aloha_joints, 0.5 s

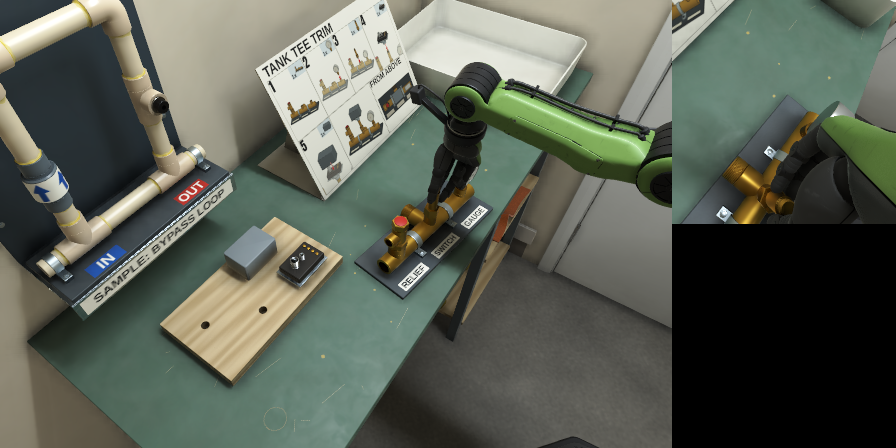R joints 35 6 62 -96 97, 594 -214 119, 11 52 -85, -14 -84 -53, 19, tips 13 31 124, 24 63 124, 6 66 125, -11 43 56. Torso joints 901. Base. Camera 446 409 773, 32 -56 -77, -87 -48 -1
[0.611, 0.110, 1.075, -1.679, 1.685, 0.20, 0.013, 0.031, 0.124, 0.024, 0.063, 0.124, 0.006, 0.066, 0.125, -0.011, 0.043, 0.056, 0.901, 0.000, 0.000, 0.000]

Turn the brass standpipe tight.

[0.623, 0.111, 1.056, -1.675, 1.636, 0.29, 0.015, 0.025, 0.123, 0.024, 0.071, 0.125, 0.006, 0.072, 0.125, -0.011, 0.042, 0.058, 0.901, 0.000, 0.000, 0.000]
